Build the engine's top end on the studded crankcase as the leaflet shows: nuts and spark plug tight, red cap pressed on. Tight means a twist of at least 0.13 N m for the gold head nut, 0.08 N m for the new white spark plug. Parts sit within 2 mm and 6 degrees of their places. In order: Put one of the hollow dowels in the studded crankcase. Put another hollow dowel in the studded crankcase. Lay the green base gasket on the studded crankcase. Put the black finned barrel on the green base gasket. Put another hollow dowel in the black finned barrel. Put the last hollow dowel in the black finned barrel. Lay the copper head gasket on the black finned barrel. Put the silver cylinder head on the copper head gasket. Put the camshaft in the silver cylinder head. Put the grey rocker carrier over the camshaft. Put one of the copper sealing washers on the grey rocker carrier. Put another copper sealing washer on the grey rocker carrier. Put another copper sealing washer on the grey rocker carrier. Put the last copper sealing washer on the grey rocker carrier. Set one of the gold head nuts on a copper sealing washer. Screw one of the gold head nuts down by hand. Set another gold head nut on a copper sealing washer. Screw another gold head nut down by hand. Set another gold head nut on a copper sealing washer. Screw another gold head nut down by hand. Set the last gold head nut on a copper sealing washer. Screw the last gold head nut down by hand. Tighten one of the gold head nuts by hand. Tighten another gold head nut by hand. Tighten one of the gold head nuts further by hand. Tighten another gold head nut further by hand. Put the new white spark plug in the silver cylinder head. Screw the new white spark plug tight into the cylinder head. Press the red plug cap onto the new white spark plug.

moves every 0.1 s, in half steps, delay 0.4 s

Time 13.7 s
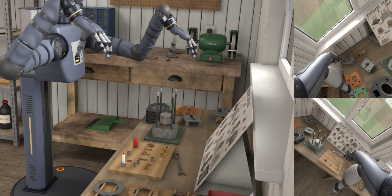C517 R457565577500600500598500481096t515488623i521606624m504606625r487607622l472604602e385578566 L547581681500600500402500519096t515512623i521394624m504394625r487393622l472396602e496590735

hold
B500500498
B500500492
B500500484
B500500476
R497500497 B500500468
B500500461
L497500497 B500500454
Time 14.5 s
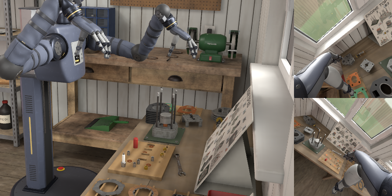C517 R454565576500600500598500479096t515488623i521606624m504606625r487607622l472604602e382578566 L547581677500600500402500521096t515512623i521394624m504394625r487393622l472396602e497590733

B500500448
R497500500 L499498499 B500500442
B500500437
B500500433
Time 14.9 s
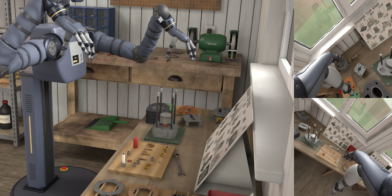C517 R438565569500600500595500467096t515488623i521606624m504606625r487607622l472604602e365578568 L542581659500600500405500533096t515512623i521394624m504394625r487393622l472396602e499590720

B500500429
L500500500 B500500425
B500500422
B500500420
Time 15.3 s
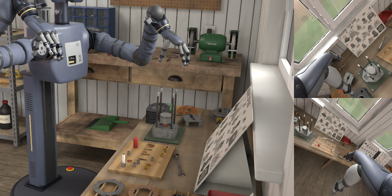C517 R411565562500600500587500450096t515488623i521606624m504606625r487607622l472604602e339578575 L530581631500600500413500550096t515512623i521394624m504394625r487393622l472396602e500590698

B500500419
R499498501 L499498501 B500500419
B500500419
B500500420
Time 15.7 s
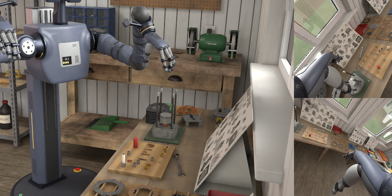C517 R376565562500600500572500431096t515488623i521606624m504606625r487607622l472604602e310578591 L508581599500600500428500569096t515512623i521394624m504394625r487393622l472396602e495590673

B500500422
B500500425
R501500501 B500500428
B500500433
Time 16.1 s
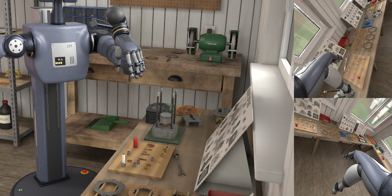C517 R340565570500600500553500415096t515488623i521606624m504606625r487607622l472604602e284578615 L478581573500600500447500585096t515512623i521394624m504394625r487393622l472396602e483590648

B500500438
B500500443
B500500448
L503500500 B500500455
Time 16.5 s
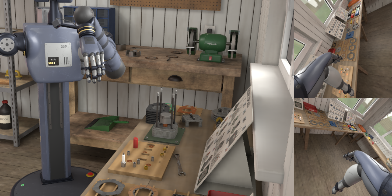C517 R311565584500600500532500405096t515488623i521606624m504606625r487607622l472604602e266578641 L446581557500600500468500595096t515512623i521394624m504394625r487393622l472396602e468590628

R503500500 B500500462
B500500469
L504500501 B500500477
R501498499 B500500485
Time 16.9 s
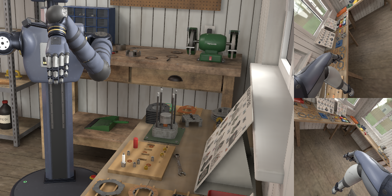C517 R293565599500600500517500401096t515488623i521606624m504606625r487607622l472604602e257578662 L421581550500600500483500599096t515512623i521394624m504394625r487393622l472396602e454590617

R503498497 B500500492
B503500498
B512500501
B523500501
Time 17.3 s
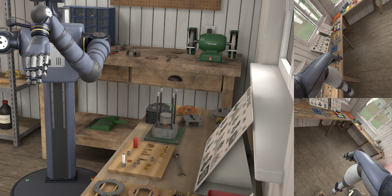C517 R285565606500600500509500400096t515488623i521606624m504606625r487607622l472604602e254578672 L410581548500600500491500600096t515512623i521394624m504394625r487393622l472396602e447590612

B534500500
B543500501
L501504496 B551500501
B557500500
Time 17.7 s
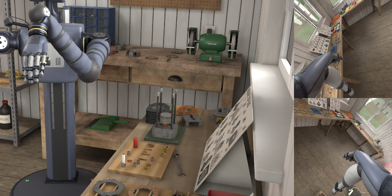C517 R285564602500600500509500400096t515488623i521606624m504606625r487607622l472604602e254578667 L410580544500600499491501600096t515512623i521394624m504394625r487393622l472396602e448590607

B562500500
B564500501
B564500501
B562500500
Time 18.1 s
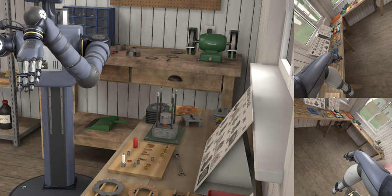C517 R287565580500600500509500400096t515488623i521606624m504606625r487607622l472604602e256578645 L412581521500600500491500600096t515512623i521394624m504394625r487393622l472396602e450590585

B558500500
B551500500
B544500500
R500498506 B535500500
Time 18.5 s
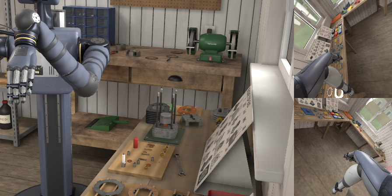C517 R290565551500600500509500400096t515488623i521606624m504606625r487607622l472604602e259578617 L415582493500600500491500600096t515512623i521394624m504394625r487393622l472396602e452590557

B524500500
B512500500
B503500502
B500500507
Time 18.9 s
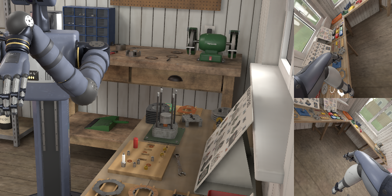C517 R292565531500600500509500400096t515488623i521606624m504606625r487607622l472604602e261577597 L416582472500600500491500600096t515512623i521394624m504394625r487393622l472396602e454590537

B499500515
B500500524
R504500496 L506502497 B500500532
B500500539
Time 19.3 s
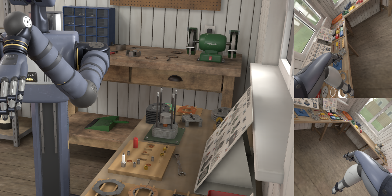C517 R293565528500600500510500400096t515488623i521606624m504606625r487607622l472604602e261578593 L418581470500600500490500600096t515512623i521394624m504394625r487393622l472396602e455590535

B500500545
R501500501 B500500551
B500500557
L503500500 B500500563
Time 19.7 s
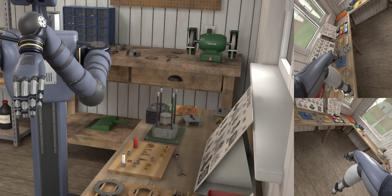C517 R303565518500600500519500402096t515488623i521606624m504606625r487607622l472604602e265577580 L433581473500600500481500598096t515512623i521394624m504394625r487393622l472396602e464590540

B500500568
R503498500 B500500572
B500500575
B500500578
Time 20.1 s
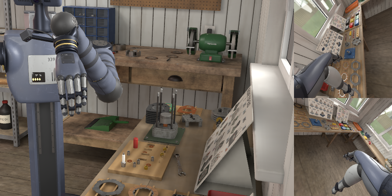C517 R323565503500600500536500407096t515488623i521606624m504606625r487607622l472604602e275577558 L459581481500600500464500593096t515512623i521394624m504394625r487393622l472396602e478590553

L500500503 B500500580
B500500581
L501500501 B500500581
B500500581
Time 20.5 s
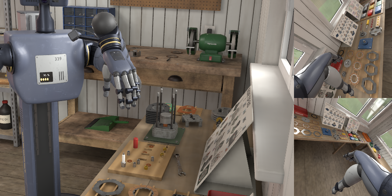C517 R354565489500600500556500417096t515488623i521606624m504606625r487607622l472604602e295577532 L492581500500600500444500583096t515512623i521394624m504394625r487393622l472396602e493590574

B500500580
B500500578
B500500575
B500500571
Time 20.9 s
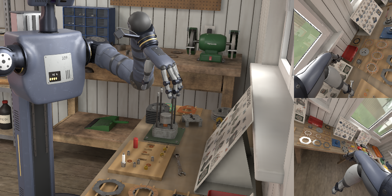C517 R390565483500600500575500434096t515488623i521606624m504606625r487607622l472604602e322577509 L521581527500600500425500566096t515512623i521394624m504394625r487393622l472396602e504590600

R499500501 B500500567
B500500562
B500500556
L499500499 B500500550
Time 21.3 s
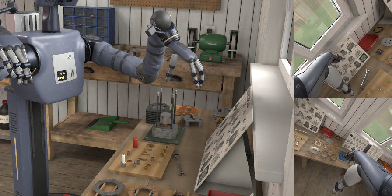C517 R424565485500600500588500453096t515488623i521606624m504606625r487607622l472604602e351577495 L541581559500600500412500547096t515512623i521394624m504394625r487393622l472396602e507590625

B500500544
R497500500 B500500537
L499498499 B500500530
B500500522
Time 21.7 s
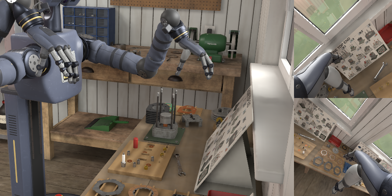C517 R449565492500600500595500470096t515488623i521606624m504606625r487607622l472604602e376577489 L551581585500600500405500530096t515512623i521394624m504394625r487393622l472396602e506590645

R499500499 L499500499 B500500514
R497500497 L497500497 B500500506
hold
hold
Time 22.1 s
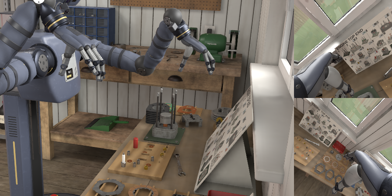C517 R462565498500600500598500479096t515488623i521606624m504606625r487607622l472604602e389577488 L554581600500600500402500521096t515512623i521394624m504394625r487393622l472396602e504590655

hold
L501500501
hold
hold
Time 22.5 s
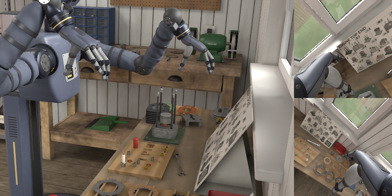C517 R463565498500600500598500480096t515488623i521606624m504606625r487607622l472604602e391578488 L554581601500600500402500520096t515512623i521394624m504394625r487393622l472396602e503590656

hold
Li499500500m500504500
Li498500500m500524497r500516501l500505502
Li496500500m501551480r500543492l502529507
Li495500500m502555456r502562465l506558491
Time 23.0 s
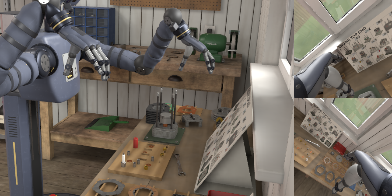C517 R463565498500600500598500480096t515488623i521606624m504606625r487607622l472604602e391578488 L554581601500600500402500520096t515512623i521394624m504394625r487393622l472396602e503590656

Lm502535456r503549448l507559463
Lm501513473l505534455
Lr501504480l501508466
Lm500501495r500500495l500500489
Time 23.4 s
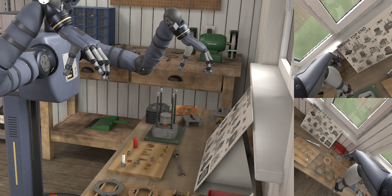C517 R463565498500600500598500480096t515488623i521606624m504606625r487607622l472604602e391578488 L554581601500600500402500520078t515512623i517394624m505444605r488438612l474427608e503590656

Lt500498501i500502501r500499495l500499495
L493490496500502500500t500490501i500511501e503490503
L484482491500506500500t500488501i500512501e506480508
L466504481500512500500t500487501i500512500e507494519
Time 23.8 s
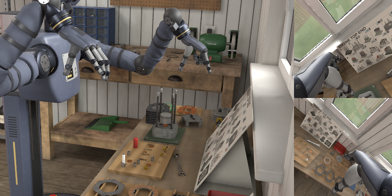C517 R463565498500600500598500480096t515488623i521606624m504606625r487607622l472604602e391578488 L554581601500600500402500520071t515512623i515396624m506457577r490461570l478462562e503590656

L449542467500518500500i500510500e506514529
L438564461500522500500i500511500e505524537
L433572458499524501500t500497498i500511500e503524535
L430572456499524501500t500492499i500511499e503516532
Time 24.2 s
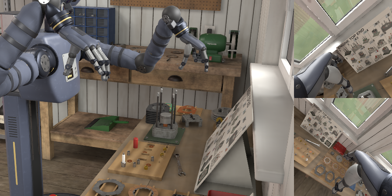C517 R463565498500600500598500480096t515488623i521606624m504606625r487607622l472604602e391578488 L550580599500600500403500525053t515501625i515409626m506456574r490460566l478461560e504588658

L430572456499524501500t500490500i500512500e504504528
L430572456499524501500t500489500i500512500e504500525
L430572456499524501500t500489500i500504500e504494517
L431572457499524501500t500490500i500505500e499508504
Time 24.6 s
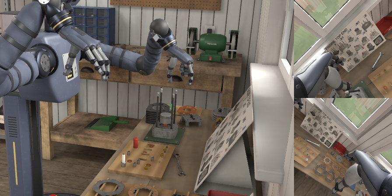C517 R463565498500600500598500480096t515488623i521606624m504606625r487607622l472604602e391578488 L536595589501600500409500541039t515494624i515423625m506456574r490460566l478461560e505593666

L431570457499524501500t500490500e491530489
L430570456499524501500t500499499i500504499e486540479
L430570456500524500500t500488497i501514496m500500498r500500498l501500498
L431572457500524500500t499496500i499500500m500499500r499500500l501500500
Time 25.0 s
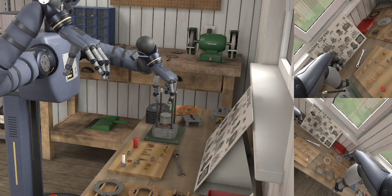C517 R463565498500600500598500480096t515488623i521606624m504606625r487607622l472604602e391578488 L520611580500600500418500557021t515480625i516432625m506457574r490460566l478461560e506593669

L431570457500524500500t501490498i501507498m500500499r500500499l500500499
L433568458499524501500t500504501i499493502m500500501r500500501l500500501
L440566462499522501500t500502501
L459556474500514500500
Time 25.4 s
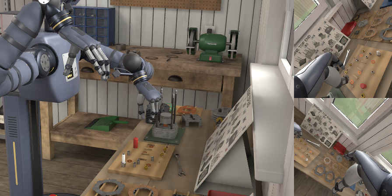C517 R463565498500600500598500480096t515488623i521606624m504606625r487607622l472604602e391578488 L505627570500600501430500571007t515471623i516442624m506456573r490460565l479461559e502602664

L479542487499506499500t500500501
L494524497
L499508501
hold
